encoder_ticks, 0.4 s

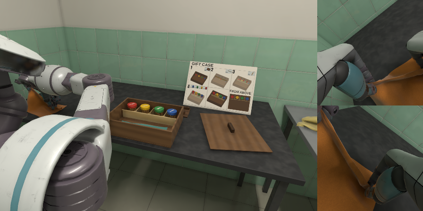R joints 129 -19 -93 63 55 -85 88, 762 427 805, 1 0 -100, 100 -6 1, 0, tips 21 49 153, 24 70 156, 9 54 81. L joints 125 78 -76 88 89 -64 -1, 789 587 903, 0 0 -100, -98 19 0, 0, tips 22 -43 154, 25 -63 154, 9 -56 78. Torso joints 234. Base. Camera -124 -430 1334, 88 20 -43, 23 -97 3
3517,1829,992,2766,2668,1077,3049,0,21,49,153,24,70,156,9,54,81,3474,2933,1184,3053,3062,1323,2042,0,22,-43,154,25,-63,154,9,-56,78,234,0,0,2048

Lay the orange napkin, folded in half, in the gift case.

3525,1834,1002,2773,2672,1068,3044,0,22,57,150,25,61,152,9,56,79,3475,2934,1185,3052,3063,1319,2041,0,23,-55,150,27,-52,151,9,-56,78,234,0,0,2048
